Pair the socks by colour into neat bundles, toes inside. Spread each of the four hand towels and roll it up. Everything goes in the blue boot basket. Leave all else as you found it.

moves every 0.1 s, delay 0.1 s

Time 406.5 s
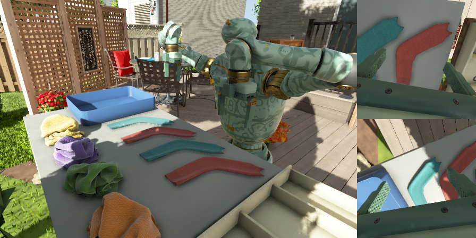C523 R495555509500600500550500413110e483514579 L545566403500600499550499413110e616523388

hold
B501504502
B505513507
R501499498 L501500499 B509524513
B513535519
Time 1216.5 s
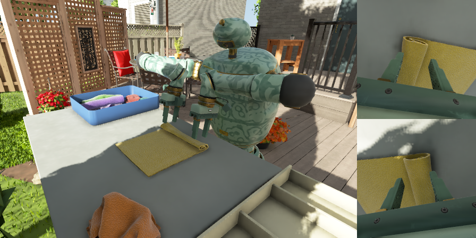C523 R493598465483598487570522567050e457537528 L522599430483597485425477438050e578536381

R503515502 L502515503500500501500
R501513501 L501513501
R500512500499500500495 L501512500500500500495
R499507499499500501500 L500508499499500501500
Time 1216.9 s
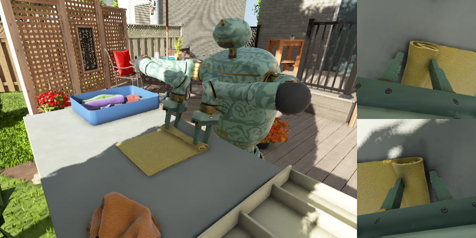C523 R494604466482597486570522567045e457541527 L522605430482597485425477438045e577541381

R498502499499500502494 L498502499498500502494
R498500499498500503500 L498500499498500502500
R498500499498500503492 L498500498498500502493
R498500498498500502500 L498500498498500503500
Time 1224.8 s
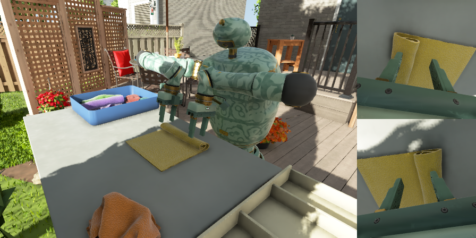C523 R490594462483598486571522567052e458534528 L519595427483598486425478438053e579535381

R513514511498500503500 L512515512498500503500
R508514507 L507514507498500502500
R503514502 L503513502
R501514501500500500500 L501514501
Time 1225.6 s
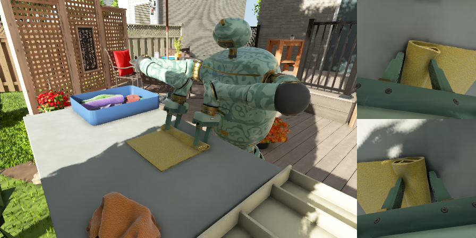C523 R494604465478596482569528566041e457539526 L522605430478596482426472439042e577540381

R497500499498500502493 L498501498498500502492
R497500499499500502500 L498501498498500502500
R498501498499500502495 L498500498498500502495
R498501498499500502500 L498500498
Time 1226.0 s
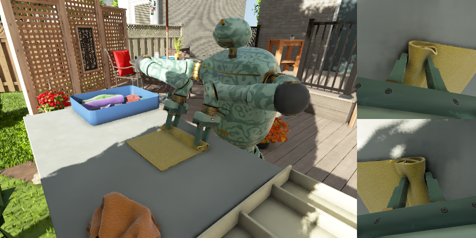C523 R493604464475595480568532566030e457539526 L521605430474594479427467440030e576540381

R498500499499500502495 L498500498499500501494
L498500498499500501500
R499500499499500501494 L499500498499500501494
R498499499 L498499498499500501500
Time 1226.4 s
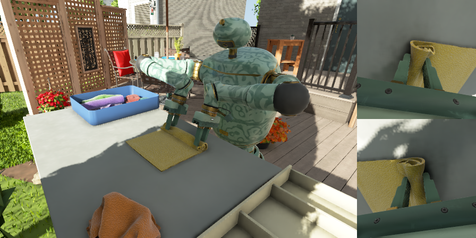C523 R492604464472594478567535565021e457539526 L521605429472594478428465440020e576540381

R498499499499500501500 L498499498499500501500
hold
hold
R499500500500500500492 L500500499500500500494
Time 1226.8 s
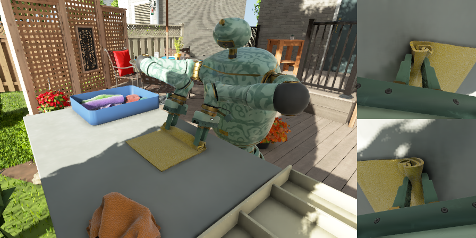C523 R492604464472593477567537565021e457538526 L520605429471593477428463441020e576540381

hold
hold
R499500499501500500493 L500501499500500500492
L500500499
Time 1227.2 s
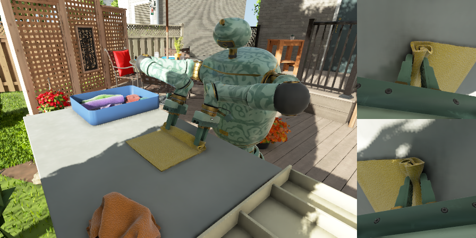C523 R492604463472593477567537565014e457538526 L520605429471593477428463441014e576540381

hold
L499501499
hold
L500501499500500500504
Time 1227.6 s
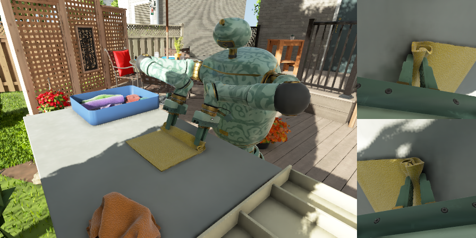C523 R492603463472593477567536565014e457538526 L520604428471593477428463441014e576540381

hold
hold
hold
hold
R503499502503500496492 L503499502503499495492
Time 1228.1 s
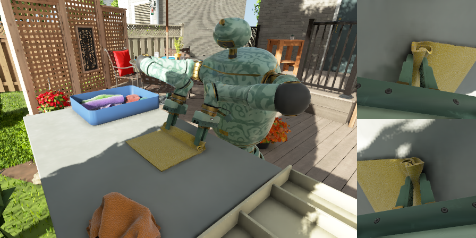C523 R492603463472593477567536565014e457538526 L520604428471593477428463441014e577541381

R505498504506500492500 L505497504506499491500
R506497506507500490495 L507497505507500490494
R507496506508500490500 L508496505508500490500
R507495505509500490500 L507495505508500489500
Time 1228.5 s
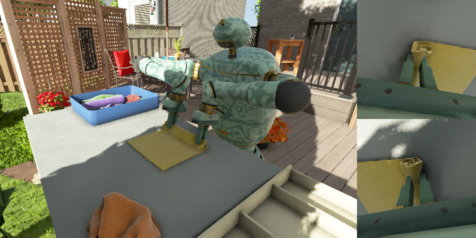C523 R494602465484598487570521568012e457539527 L522603430484598487425479437012e577539381

R506494504509500489500 L506494504509500488500
R505494504509500488500 L505493504509500488500
R505493504509501489500 L505492504509500489500
R505492505509501489500 L505491504509500489500
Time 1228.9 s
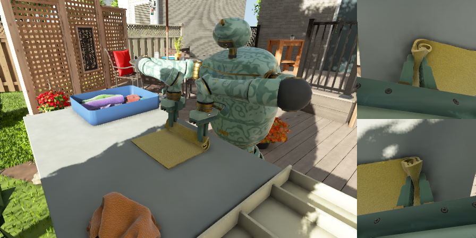C523 R496599467501600501572499569011e457540527 L525600432502600500423501436012e577537381

R505492504508500489500 L505492504509500489500
R503496503508500489500 L503495503509500489500
R502499502509500489500 L502498501509500489500
R502499501509500489500 L502499501509500489500
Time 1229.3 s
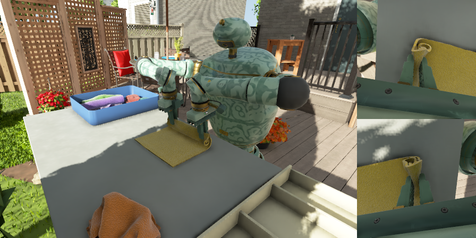C523 R498597468518597514570478568011e457541526 L526598433518597513425523438012e575537382

R502498501509500489500 L501499501509500489500
R501498501509500489500 L501498501509500489500
R500500501509500489500 L501499500509500489500
R499503500508500489504 L499502499509500489500
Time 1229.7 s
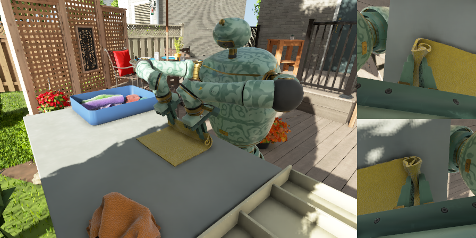C523 R498597468534590527565457563011e458543522 L526598433534590527431543442011e572539383

R497506498507500491500 L497506498507501491500e489514504
R494506496505500495500 L495507495504500495500
R492506494 L493506493501500498500
R493504495 L494504494
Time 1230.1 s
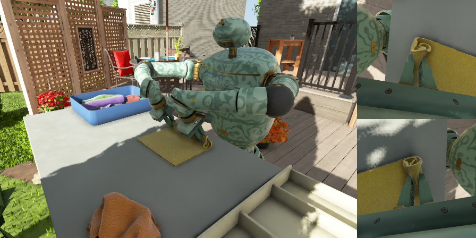C523 R495599466542585533560447560011e459545519 L524600431542585533435553446011e568543385

R495503496 L496503497
R496503497 L497502497
R496503497500500501511 L496502496500500500510
R495502497498500502500 L495502496499500502500
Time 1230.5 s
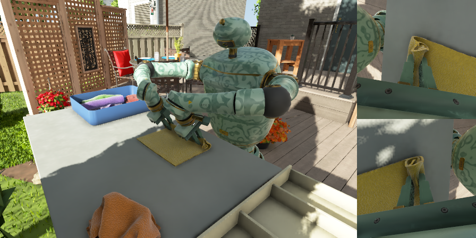C523 R493601464541585533561447559017e460546517 L522602429542584533435554446021e567544386

R495501496497500503521 L495501496497500504517
R495500496497500504500 L495500496496500504500
R495500496497500504504 L495500496497500504503
R494499496498500503500 L495500496498500503500
